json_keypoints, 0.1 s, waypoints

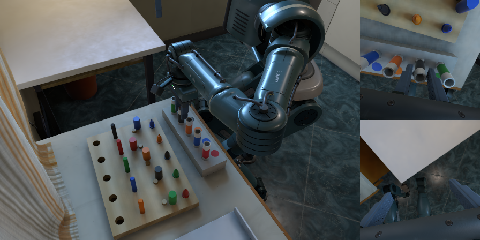R 372 -187 222, 0 0 -100, 0 -100 0, 110. L 318 231 90, 0 0 -100, 36 -93 0, 28. Base. Camera 375 849 727, -6 -67 -74, -100 7 1
{"right": {"points": [372.3, -186.8, 342.4, 372.3, -121.7, 222.4, 372.3, -251.7, 222.4]}, "left": {"points": [318.5, 231.1, 210.4, 326.7, 208.6, 90.4, 309.3, 253.5, 90.5]}, "base": [0.0, 0.0, 0.000]}

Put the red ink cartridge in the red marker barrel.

{"left": {"points": [318.5, 231.1, 209.9, 326.5, 208.6, 89.9, 309.2, 253.5, 89.9]}, "base": [-0.3, -0.6, 0.001]}
